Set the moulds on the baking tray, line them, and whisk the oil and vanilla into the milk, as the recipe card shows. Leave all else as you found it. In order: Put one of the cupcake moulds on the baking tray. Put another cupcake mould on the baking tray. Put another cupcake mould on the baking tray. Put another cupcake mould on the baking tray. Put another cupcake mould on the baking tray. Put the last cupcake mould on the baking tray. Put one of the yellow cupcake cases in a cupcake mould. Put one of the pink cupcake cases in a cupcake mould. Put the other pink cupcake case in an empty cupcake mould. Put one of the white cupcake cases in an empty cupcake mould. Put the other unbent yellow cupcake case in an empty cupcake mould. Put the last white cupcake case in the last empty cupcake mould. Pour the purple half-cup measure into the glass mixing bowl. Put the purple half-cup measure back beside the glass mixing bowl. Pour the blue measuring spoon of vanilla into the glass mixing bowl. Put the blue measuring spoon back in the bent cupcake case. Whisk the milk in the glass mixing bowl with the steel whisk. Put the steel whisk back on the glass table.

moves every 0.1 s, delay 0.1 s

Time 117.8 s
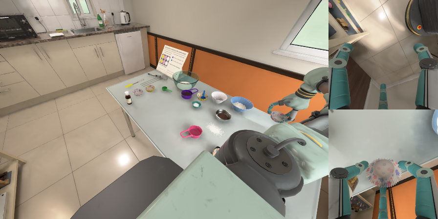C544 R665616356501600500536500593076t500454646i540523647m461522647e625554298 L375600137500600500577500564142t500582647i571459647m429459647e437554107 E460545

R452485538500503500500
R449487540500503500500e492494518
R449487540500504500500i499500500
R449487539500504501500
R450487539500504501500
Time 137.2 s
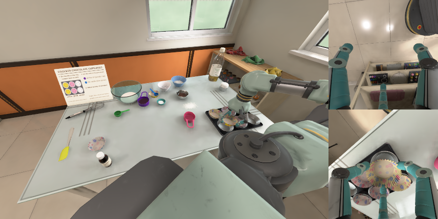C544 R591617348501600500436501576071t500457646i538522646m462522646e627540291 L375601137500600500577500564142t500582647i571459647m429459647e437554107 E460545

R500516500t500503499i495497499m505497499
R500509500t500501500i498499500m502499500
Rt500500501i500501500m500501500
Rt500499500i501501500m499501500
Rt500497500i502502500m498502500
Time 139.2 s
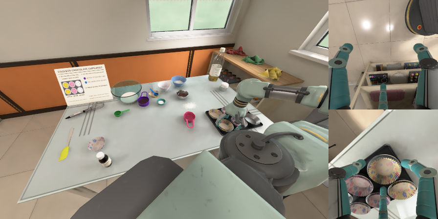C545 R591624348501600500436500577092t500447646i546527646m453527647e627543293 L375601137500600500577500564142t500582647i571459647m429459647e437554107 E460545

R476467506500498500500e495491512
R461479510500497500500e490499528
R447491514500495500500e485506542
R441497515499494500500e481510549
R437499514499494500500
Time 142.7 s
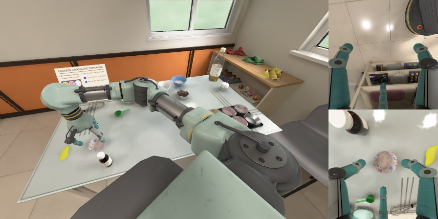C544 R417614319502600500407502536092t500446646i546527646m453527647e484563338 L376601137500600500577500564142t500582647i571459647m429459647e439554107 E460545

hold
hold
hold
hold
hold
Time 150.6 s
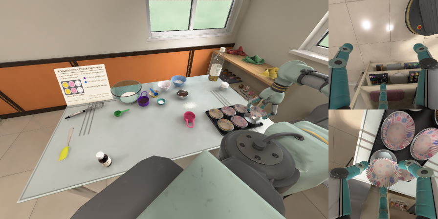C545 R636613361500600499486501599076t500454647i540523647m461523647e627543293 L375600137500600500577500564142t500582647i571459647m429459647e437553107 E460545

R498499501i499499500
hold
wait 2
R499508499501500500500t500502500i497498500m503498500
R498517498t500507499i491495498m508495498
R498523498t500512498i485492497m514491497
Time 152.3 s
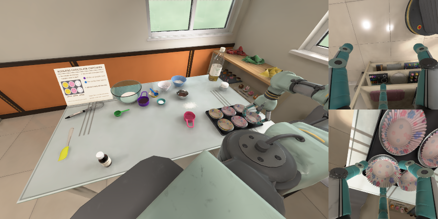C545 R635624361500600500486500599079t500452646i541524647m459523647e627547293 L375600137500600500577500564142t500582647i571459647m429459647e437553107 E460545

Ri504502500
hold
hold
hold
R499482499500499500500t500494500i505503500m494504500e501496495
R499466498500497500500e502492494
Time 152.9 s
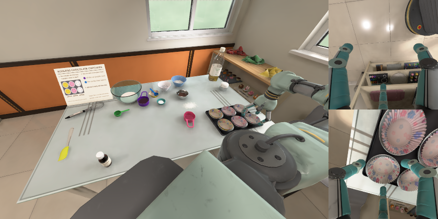C545 R635624361500600500486500599092t500446646i547527647m453527647e627547293 L375600137500600500577500564142t500582647i571459647m429459647e437553107 E460545

R498462497500491499500e502490491
R497471496500486498500
R496482494499481498500i501501500
R496485494499479498500
R495488494499478498500
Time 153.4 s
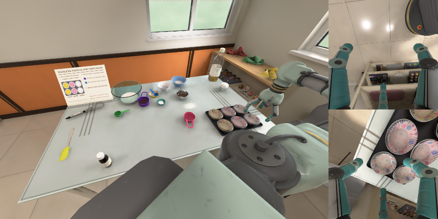C544 R635612359502600500469500595103t500440646i551530647m448530647e628545290 L375601137500600500577500564142t500582647i571459647m429459647e437554107 E460545

R495488494500478497500
R495489493500477497500
R495489493500477497500e502502490
R495491493500477498500e502505490
R495493493500478498500e502506489
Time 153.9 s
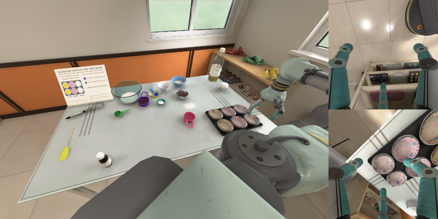C544 R633607356506600501438503578104t500440646i551530647m448530647e628544286 L375601137500600500577500564142t500582647i571459647m429459647e437554107 E460545

R495495493501478498500e503508488
R495497494501478497500
R495498493501477497500
R495500493501477498500
R495500493501477498500
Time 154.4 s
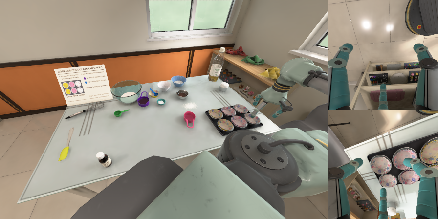C544 R631606353509600505415505552104t500440646i552530647m448530647e629547281 L375600137500600500577500564142t500582647i571459647m429459647e437554107 E460545

R495499493501478498500e502512488
R495499493501478498500e502514488
R495499494501478498500
R496499494502477498500
R496499493502477498500
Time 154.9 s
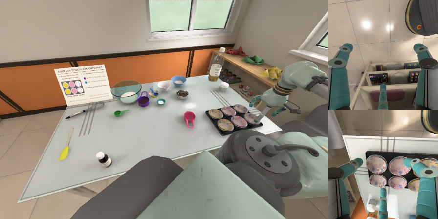C544 R629606350509599510402507520104t500440646i552530647m448530647e630552276 L375600137500600500577500564142t500582647i571459647m429459647e437554107 E460545

R495499493502477499500
R495500493502478499500e500515488
R495500494502478499500e499519490
R496500493502478499500
R496499493502477499500
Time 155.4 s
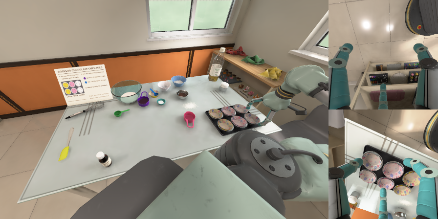C544 R627606348507598516401509486104t500440646i552530647m448530647e631558270 L375601137500600500577500564142t500582647i571459647m429459647e437554108 E460545

R496499493503477499500
R496499494503478499500
R496499494503478499500e498517491
R495500494502478500500e498517492
R495500494502477500500e497519494
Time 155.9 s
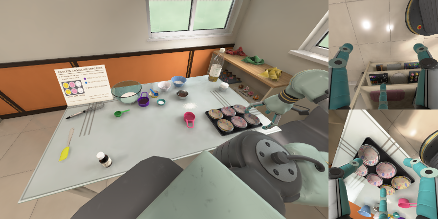C544 R625606345502598522413512453104t500440646i552530647m448530647e630565265 L375601137500600500577500564142t500582647i571459647m429459647e437554108 E460545

R496499494502477500500
R496499494502479500500
R497500496502486500500
R498499498501493500500
hold
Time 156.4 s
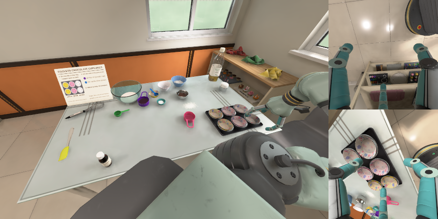C544 R623606342494597524430514430104t500440646i552530647m448530647e629571262 L375600137500600500577500564142t500582647i571459647m429459647e437554108 E460545

hold
hold
B500500501
B501500508
B502501522
B503502539
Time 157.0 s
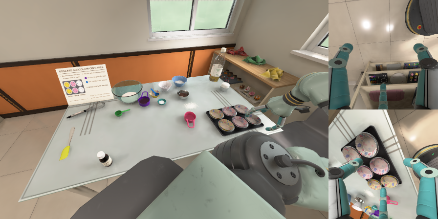C544 R623606342494597524431514429104t500440646i552530647m448530647e629572261 L375600137500600500577500564142t500582647i571459647m429459647e436554108 E460545

B504503553
B505504564
B505504572
B505504575
B506504574
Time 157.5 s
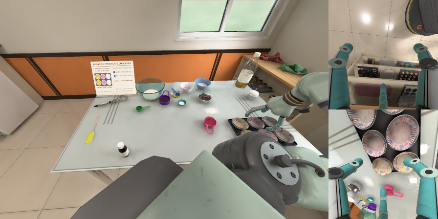C544 R623606342494597524431514429104t500440646i552530647m448530647e630572259 L375600137500600500577500564142t500582647i571459647m429459647e434554109 E460545

B506504569
B505503560
B503502547
B502502531
R501500500 B501501515
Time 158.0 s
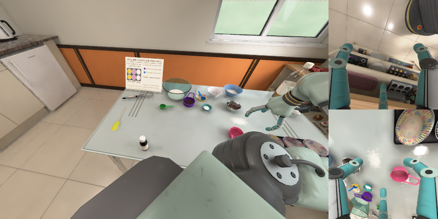C545 R623606342495597524431514429104t500440646i552530647m448530647e629571261 L375600137500600500577500564142t500582647i571459647m429459647e436554108 E460545

B501499511
B503497520
B506496537
B509495552
B511493564
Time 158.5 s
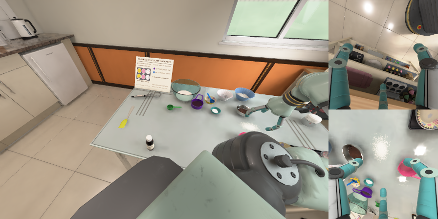C544 R623606342494597524431514429104t500440646i552530647m448530647e629572260 L375600137500600500577500564142t500582647i571459647m429459647e435554109 E460545

B512492571
B513492575
B513492574
B512492569
B510493560
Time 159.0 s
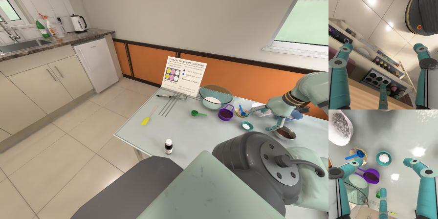C544 R623606342494597524431514429104t500440646i552530647m448530647e629572258 L375600137500600500577500564142t500582647i571459647m429459647e434554108 E460545

B508495548
B505497532
B502499515
hold
hold
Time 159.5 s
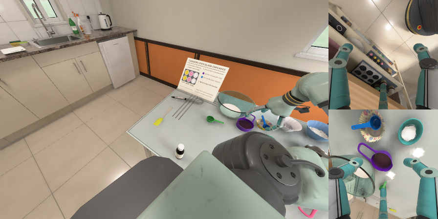C545 R623606342494597524431513429104t500440646i552530647m448530647e629572262 L375600137500600500577500564142t500582647i571459647m429459647e437554107 E460545

hold
hold
hold
R497510508500499500500
R494520513499499500500
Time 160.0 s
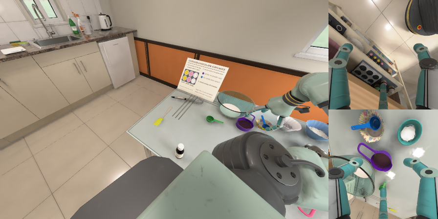C544 R623606342494597524431514429104t500440646i552530647m448530647e628572262 L375600137500600500577500564142t500582647i571459647m429459647e437554107 E460545

R493529516
R495531513e494523510
R497531509e492527506
R498529506e491527505
R499525504
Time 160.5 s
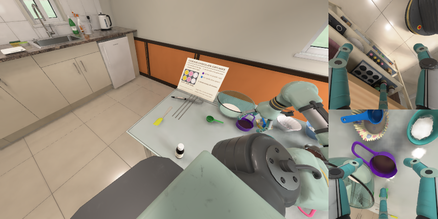C544 R621619348494597523431513428104t500440646i552530647m448530647e626580267 L375600137500600500577500564142t500582647i571459647m429459647e437554107 E460545

R499521503
R499517502
R499513502
hold
R500503501
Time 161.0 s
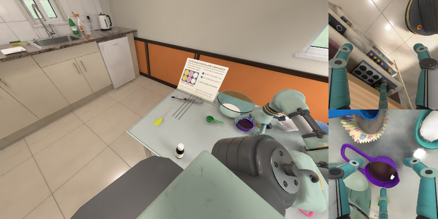C544 R621628349494597523431513428104t500440646i552530647m448530647e624587268 L375600137500600500577500564142t500582647i571459647m429459647e437554107 E460545

R500500500
Rt500505500i497498500m503498500
Rt500513500i490494500m510494500
Rm510494500
R500499500500499500500i490494500m510494500
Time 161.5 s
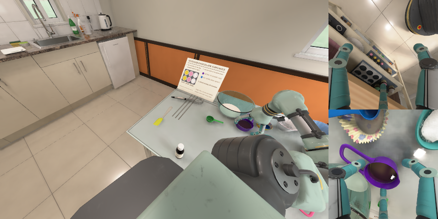C544 R621628349494597523431513428089t500449647i546527647m454527647e623588268 L375600137500600500577500564142t500582647i571459647m429459647e437554107 E460545

Rt500493500i496498499m501499500
Rt500497500i496498499m505496499
Rt500504500i492495499m510493499
Rt500513499i486492498m517490497
Ri488493498m514491498
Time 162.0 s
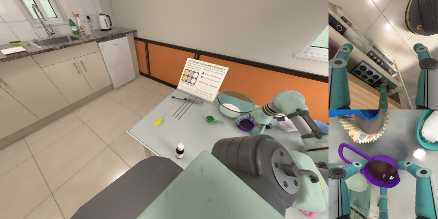C544 R621628349494597523432513428080t500447647i537521646m459524646e623588267 L375600137500600500577500564142t500582647i571459647m429459647e437554108 E460545

Rt500514498i488493497m515490497
Rm515489497
hold
hold
R500496499
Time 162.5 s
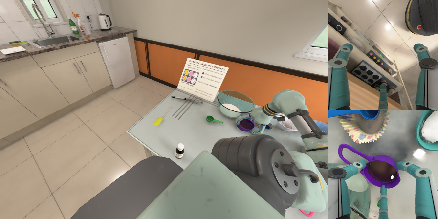C544 R621628349494597523432513428078t500448646i536521646m460525646e623588267 L375600137500600500577500564142t500582647i571459647m429459647e437554107 E460545

R500492497
R501485493
R502479490e505488492
R503473487e506484489
R504469486e507479489
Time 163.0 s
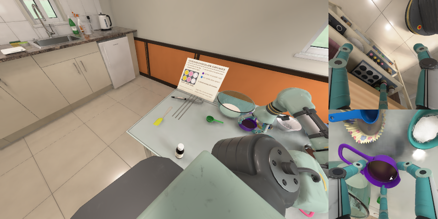C544 R621623346494597523432513428078t500448646i536521646m460525646e625585266 L375600137500600500577500564142t500582647i571459647m429459647e437554107 E460545

R504465487e508474489
R503464491m514488497e508472493
R500462499e508470501
R498462508e508468510
R496465518500499500500e506472521
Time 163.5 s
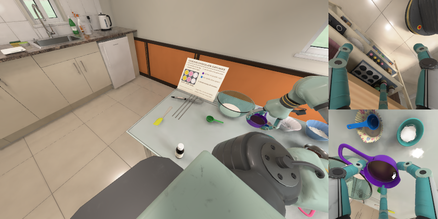C544 R622607342494597524432513428078t500448646i536521646m460525646e628574262 L375600137500600500577500564142t500582647i571459647m429459647e437554108 E460545

R495471526500498500500
R494479533
R493487537
R493494541500499500500
R492497543e495496542
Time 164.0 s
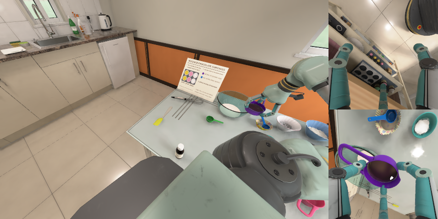C544 R620598355493597523433513427078t500448646i536521646m460525646e630564274 L375601137500600500577500564142t500582647i571459647m429459647e437554107 E460545

R492499543500498500500e493499542
R492501542m514487497
R492505540
R492508538501499499500
R493513534
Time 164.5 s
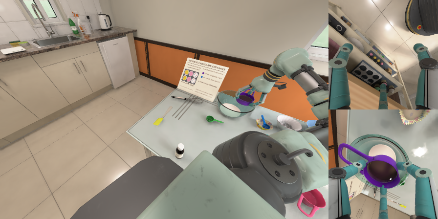C545 R617598374492597522435512425078t500448646i536521646m459524646e627562292 L375600137500600500577500564142t500582647i571459647m429459647e437554107 E460545

R494516530501499499500
R496512519505499495500e495510510
R497505508510499490500e501512493
R498498499514500487500e505515481
R498496497514500486500
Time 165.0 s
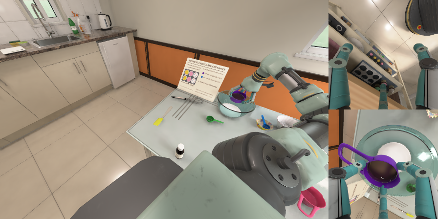C545 R615604383500596529437522425078t500448646i536521646m459524646e624564300 L375600136500600500577500564142t500582647i571459647m429459647e437554107 E460545

R499495498513500487500
R500495500512500488500
R502494502511500490500
R502493502511500490500e501511489
R502491502511500490500e500511491
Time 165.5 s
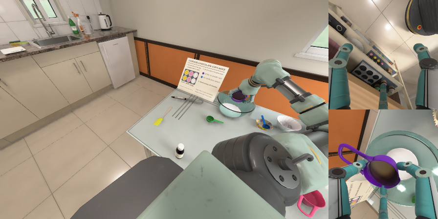C545 R615602384517587547444547432078t500448646i536521646m459524646e626568292 L375600137500600500577500564142t500582647i571459647m429459647e437554107 E460545

R502490502511500489500e500510492
R502490502511500489500e500509492
R502490502511500489500e500509492
R502490501511500489500e500509491
R502491501510500489500e500508492
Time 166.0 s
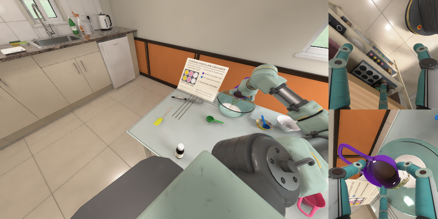C545 R617598386530574560454567442078t500448646i536521646m459524646e626573289 L375600137500600500577500564142t500582647i571459647m429459647e437554107 E460545

R501491501510500489500e499509493
R501492501510500489500
R501492501511500489500
R501492501511500489500
R501492501511500490500e498511493
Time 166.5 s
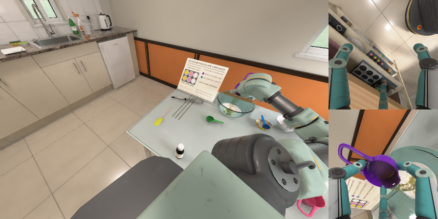C545 R618594387542557571466582454078t500448646i536521646m459524646e626577285 L375601137500600500577500564142t500582647i571459647m429459647e437554107 E460545

R501492501511500489500e498512493
R501492501511500489500e497513493
R499492500511500488500e498512492
R498492498512500488500e497512492
R496493496513500487500e497513490
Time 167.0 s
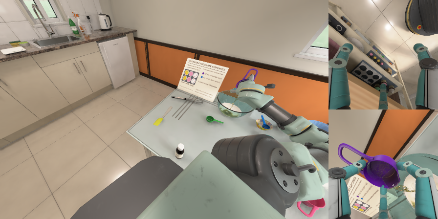C544 R618590387550536579481593469078t500448646i536521646m459524646e625581282 L375600137500600500577500564142t500582647i571459647m429459647e437554107 E460545

R495492495514500486500e496514491
R495493495514500486500e496514490
R495493495514500486500e496513491
R495493495514500486500e496513492
R495494495514500486500e496512493
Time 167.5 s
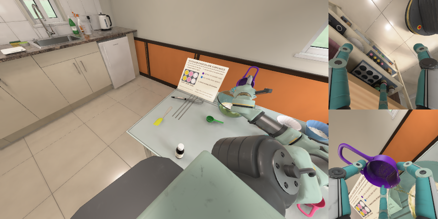C544 R616586385554508583502599489078t500448646i536521646m459524646e623587278 L375601137500600500577500564142t500582647i571459647m429459647e437554107 E460545

R495494495514500485500e496511494
R495494495514500486500e496510495
R495495495513500486500t500513499i489492497m514487497e496510496
R497497497509499491500
hold
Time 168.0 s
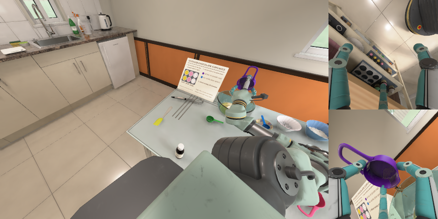C544 R614583383553479582523597510078t500448646i536521646m459524646e621592276 L375600137500600500577500564142t500582647i571459647m429459647e437554107 E460545

hold
R500499500
hold
hold
hold
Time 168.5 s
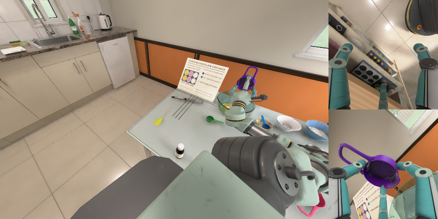C544 R614583383552476582525596512078t500448646i536521646m459524646e621593276 L375600137500600500577500564142t500582647i571459647m429459647e437554107 E460545

hold
hold
hold
hold
hold
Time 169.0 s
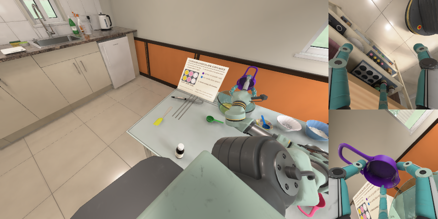C544 R614583383552476582525596512078t500448646i536521646m459524646e621593276 L375600137500600500577500564142t500582647i571459647m429459647e437554107 E460545

hold
Ri490492498
hold
hold
hold
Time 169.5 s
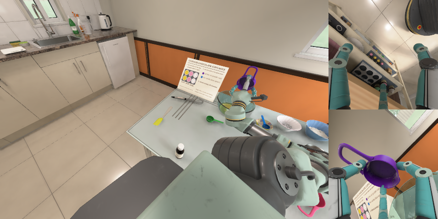C544 R614583383552476582525596512078t500448646i536521646m459524646e621593276 L375600137500600500577500564142t500582647i571459647m429459647e437554107 E460545

hold
hold
hold
hold
hold
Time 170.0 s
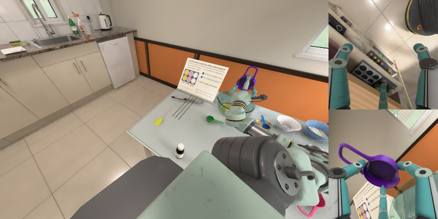C544 R614583383552476582525596512078t500448646i536521646m459524646e621593276 L375600137500600500577500564142t500582647i571459647m429459647e437554107 E460545

hold
hold
hold
hold
hold
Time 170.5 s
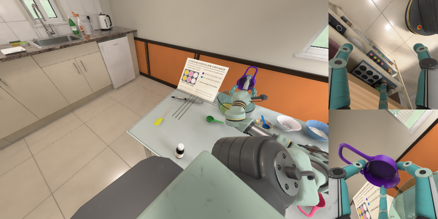C544 R614583383552476582525596512078t500448646i536521646m459524646e621593276 L375600137500600500577500564142t500582647i571459647m429459647e437554107 E460545

hold
hold
hold
hold
hold
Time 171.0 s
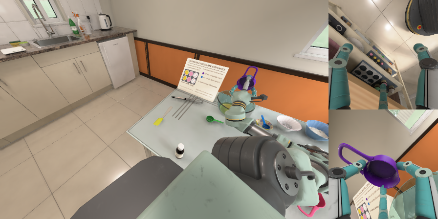C544 R614583383552476582525596512078t500448646i536521646m459524646e621593276 L375600137500600500577500564142t500582647i571459647m429459647e437554107 E460545

hold
hold
hold
R502500502495501505500
R504502504489501510500
